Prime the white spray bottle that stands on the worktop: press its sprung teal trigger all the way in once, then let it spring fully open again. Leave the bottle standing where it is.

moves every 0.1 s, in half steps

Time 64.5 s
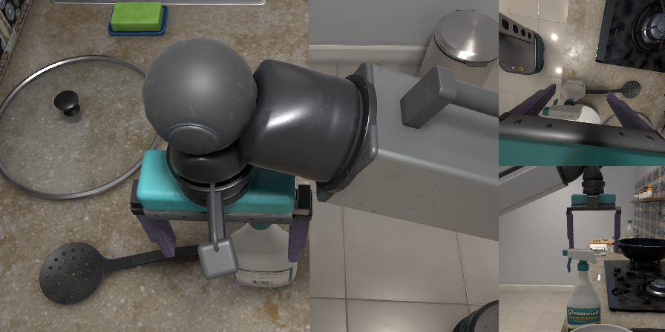C560 R487628302500600500400500506128e510568300

hold
R504496498496500500500
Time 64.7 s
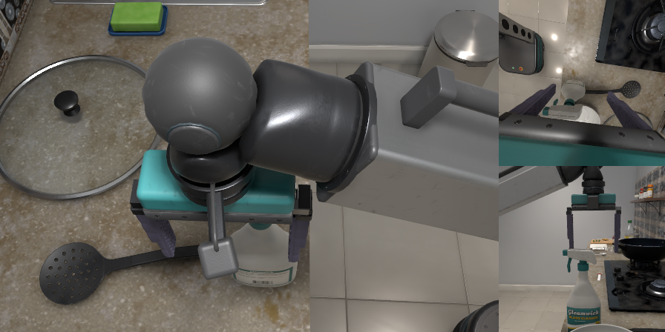C560 R487628301500600500400500506128e510568300

R506490495489502501500
R513480494481504502500
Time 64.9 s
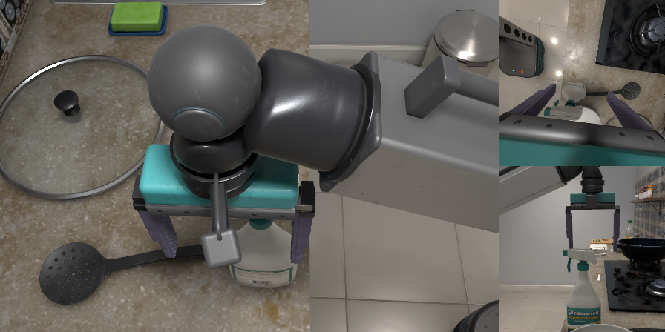C560 R488627301500600495400500507128e511567302

R518472491473506504500
R522466494467506505500
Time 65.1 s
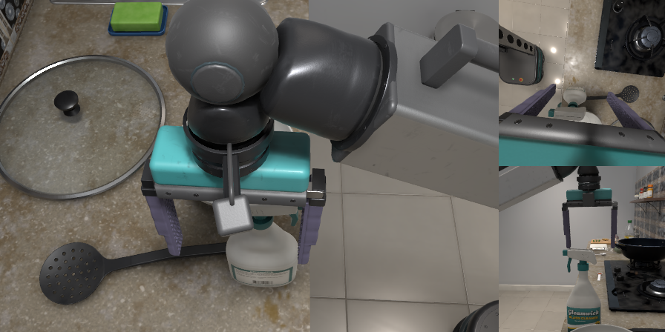C560 R490624300498599484400499509128e513565306

R523464498463506506500
R522464505462506504500
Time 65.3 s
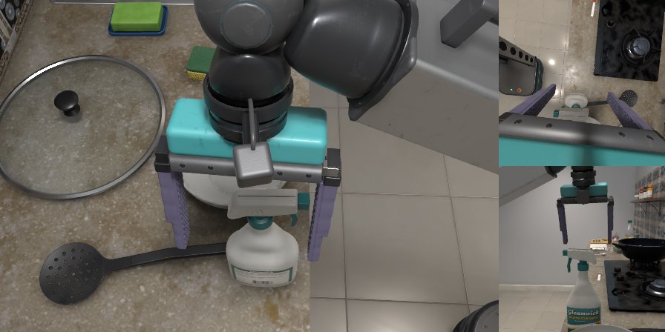C560 R492620300495596471401498512128e517563314

R522466514462506504500
R519470522461504505500
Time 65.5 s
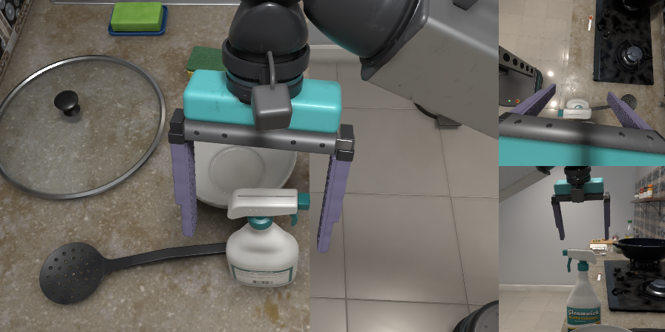C560 R494616301492591458401498514128e521563323

R520474528461502505500
R519480535462502504500
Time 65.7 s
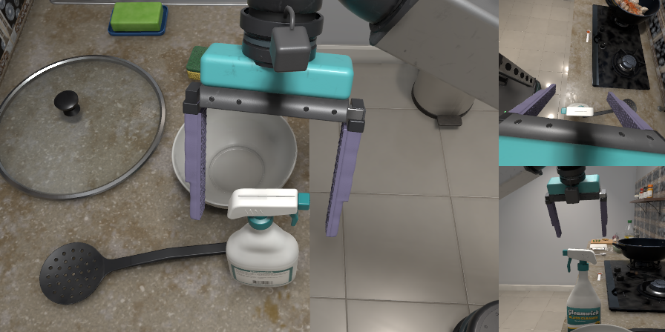C560 R496614305490583446401498515128e525565333

R517484541463502506500
R515490546461502507500
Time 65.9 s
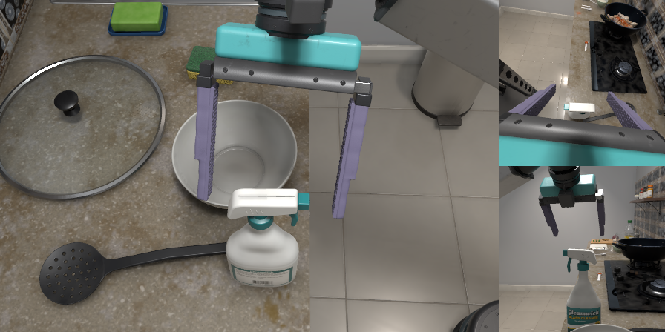C560 R498612309487575435401497516128e528568344

R512498549461502507500
R511508552461502507500
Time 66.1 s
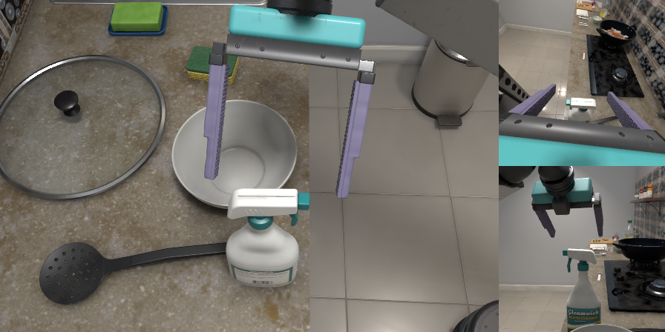C560 R500612314485565425402497517128e531574355

R509514551463500506500
R507522552463500506500
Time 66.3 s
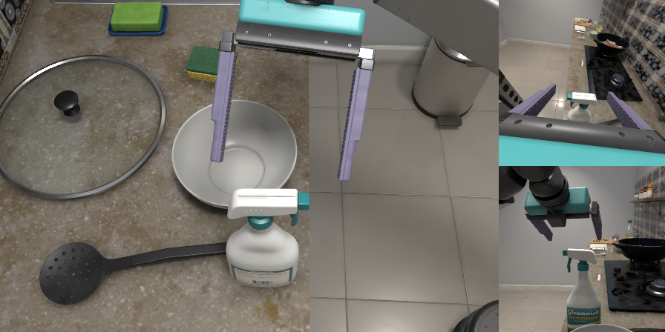C560 R501614320483553417402497518128e533582365

R506530550463502506500
R504540547461502505500
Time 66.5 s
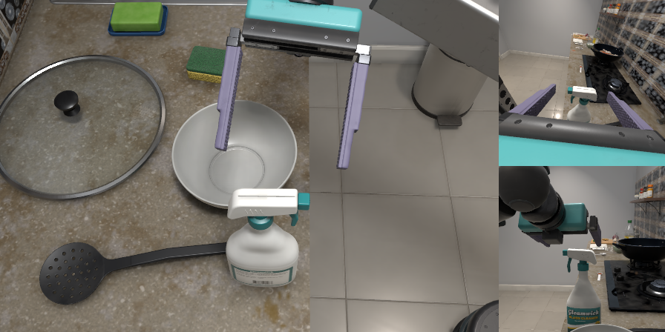C560 R501618325481541411402497519128e535592374

R504546542461502505500
R503554539462502504500
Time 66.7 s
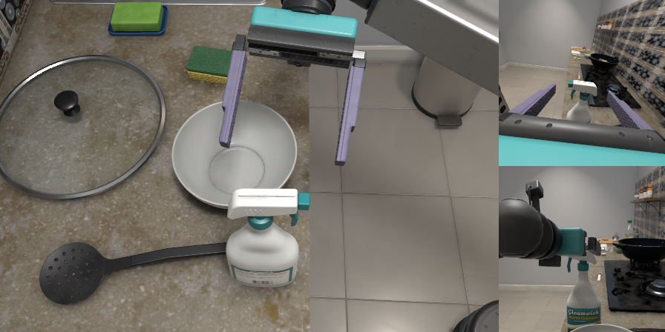C560 R502623330480527406402498520128e536605381

R502558532465500505500
R501556526469500504500
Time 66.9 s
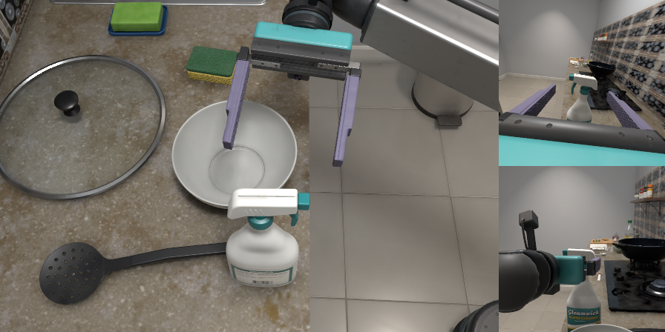C560 R502629333480514403402498520128e537619386

R500552518474500501500
R501540511480502500500
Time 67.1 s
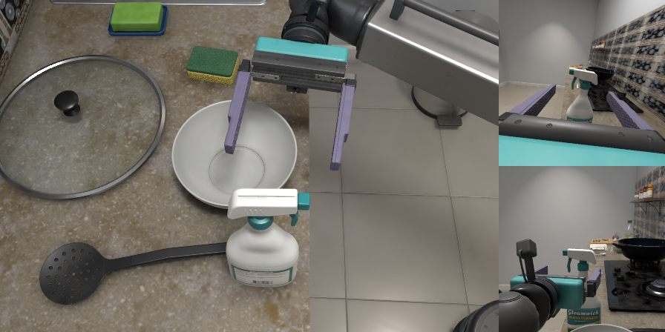C560 R502635335479505402402500521128e537630389

R501528506487502501500
R500516504492500502500
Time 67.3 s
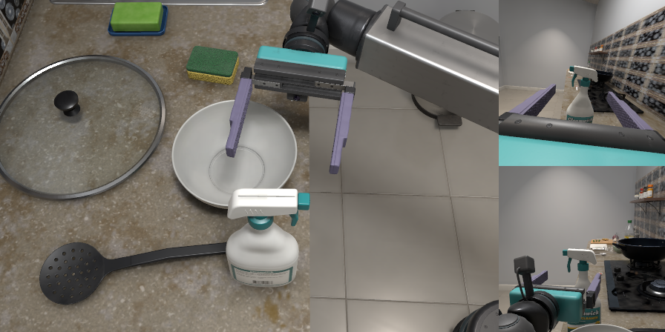C560 R502637335478501402402500522128e538636390

hold
R500502500
